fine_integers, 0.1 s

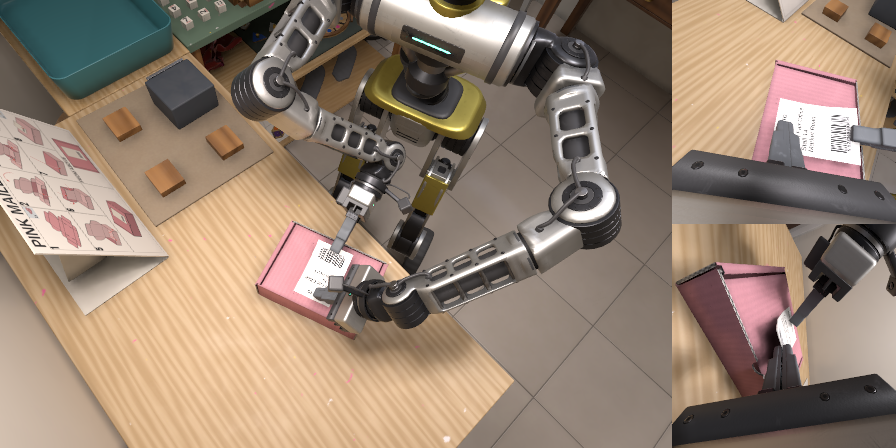R 433 -2 90, 93 -3 -37, 37 1 93, 0. L 532 16 84, 3 -66 -75, -100 -4 0, 0. Base. Camera 769 105 920, -41 -14 -90, -46 89 7
43328,-233,8982,14851,14719,9747,2,53241,1567,8382,18362,-17686,7013,0,0,0,0

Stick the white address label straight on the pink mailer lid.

43372,-253,9027,14857,14726,9735,10,53240,1476,7679,18365,-17694,7015,0,5,-6,-2
